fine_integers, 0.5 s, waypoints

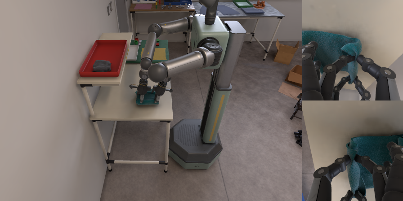R 500 158 59, 15 5 -99, 9 -100 -3, 2, tips 0 -12 143, 23 77 145, 0 8 146, -23 77 145. L 393 147 58, 31 -6 -95, -5 100 -8, 1, tips 0 17 142, 23 -78 145, 0 -1 146, -23 -79 145. Base. Camera 366 1243 1039, 4 -74 -67, -100 -3 -2
50040,15753,5931,-30887,-1316,-2396,202,0,-1179,14327,2303,7728,14505,0,793,14594,-2303,7736,14510,39251,14715,5836,-826,28294,-1066,91,0,1715,14211,2303,-7793,14507,0,-146,14607,-2303,-7894,14501,0,0,0

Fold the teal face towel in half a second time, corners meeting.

50070,11279,13411,-30884,-1323,-2392,0,0,977,13194,2303,7746,14556,0,-2593,12394,-2303,7744,14503,39265,10407,13219,-821,28299,-1047,0,0,-67,13488,2303,-7758,14522,0,3251,12076,-2303,-7945,14473,-8,8,4
